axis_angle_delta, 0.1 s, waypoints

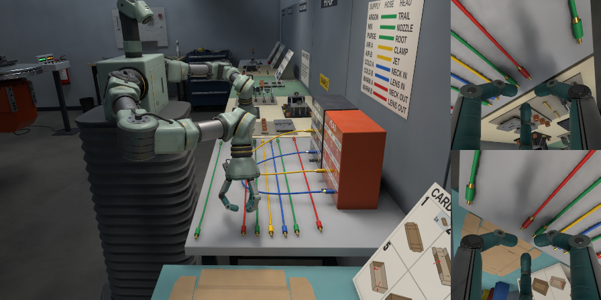R 434 -462 66, 3 -30 -95, 100 8 0, 30, tips 0 -23 133, 20 12 133, -20 12 133. L 435 283 67, 3 30 -95, -99 11 0, 31, tips 0 23 133, 20 -12 132, -20 -12 133. Camera 464 -1283 553, -8 93 -35, 100 7 -5

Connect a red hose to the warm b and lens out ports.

right position: 0.2 0.7 -2.2; rotation: 0.03 0.10 0.99 0.3; gripper: 3.1; thumb: 0.0 -0.1 0.0; index: 0.1 0.0 0.0; middle: -0.1 0.0 0.0
left position: 0.1 -0.7 -2.4; rotation: 0.45 -0.58 -0.68 0.5; gripper: 3.1; thumb: 0.0 -0.1 -0.1; index: 0.1 0.0 0.0; middle: -0.1 0.0 0.0
